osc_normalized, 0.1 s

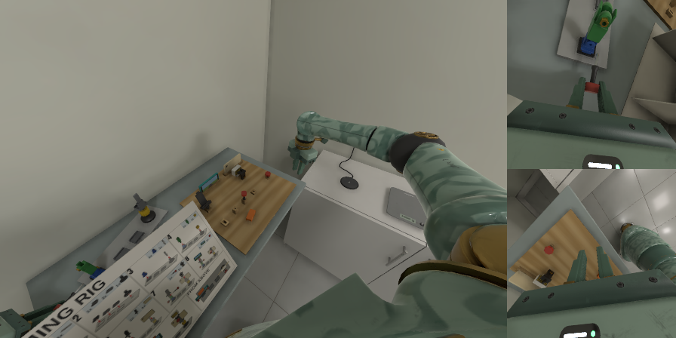R 509 -421 1050, 1 0 -100, -100 -9 -1, 20. L 410 420 918, 38 -56 -74, -66 -72 21, 23. Base. Camera 103 -34 1526, 68 -31 -67, -41 -91 0

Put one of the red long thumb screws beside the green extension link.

[0.000, 0.000, 0.000, 0.000, 0.000, 0.000, 0.64, 0.033, -0.015, -0.025, -0.009, 0.012, 0.008, 1.00, 0.000, 0.000, 0.000]
